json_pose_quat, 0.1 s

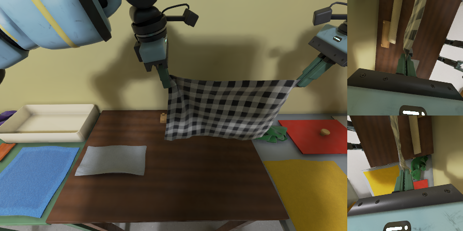R 528 -356 1132, 8 20 -98, 100 2 8, 2. L 525 19 1130, 9 -20 -98, -100 0 -9, 2. Base. Head 0 45. Camera 185 0 1337, 71 0 -70, 0 -100 0
{"right": {"position": [0.528, -0.356, 1.132], "rotation": [0.044, -0.694, -0.711, -0.101], "gripper": 0.002}, "left": {"position": [0.525, 0.019, 1.130], "rotation": [0.040, 0.701, -0.705, 0.102], "gripper": 0.002}, "base": [0.000, 0.000, 0.000], "head": [0.000, 0.779]}

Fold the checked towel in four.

{"right": {"gripper": 0.000}, "left": {"position": [0.525, 0.019, 1.131]}}
